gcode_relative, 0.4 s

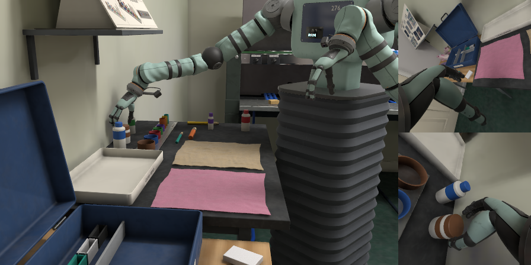R 585 -489 79, 6 -25 -97, 97 24 0, 59, tips 13 3 104, 18 75 105, 4 75 105. L 383 203 258, 0 0 -100, -100 0 0, 81, tips 13 10 103, 18 -89 104, 3 -90 105. Base. Camera 1230 736 413, -62 -74 -26, -77 64 0

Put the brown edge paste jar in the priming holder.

T1 G91 G1 X0.3 Y0.3 Z-15.1 A0.0 B0.0 C0.0 S48.4
T1 M100 (thumb) 0.2 3.8 0.1
T1 M100 (index) -0.1 -2.6 0.1
T1 M100 (middle) 0.0 -0.5 0.0
